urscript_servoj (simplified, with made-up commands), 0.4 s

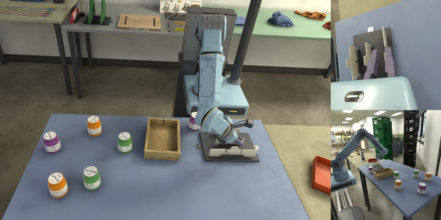R joints 22 40 14 101 24 74 30, 562 33 105, -5 75 -65, 100 3 -5, 16. Torso joints 506. Camera 1249 -328 803, -78 7 -63, 3 100 7
servoj([0.3827, 0.7050, 0.2416, 1.7603, 0.4138, 1.2878, 0.5159])
rq_move(198)
set_torso([0.506])

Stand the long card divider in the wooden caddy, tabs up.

servoj([0.3774, 0.7046, 0.2388, 1.7651, 0.4342, 1.2672, 0.5211])
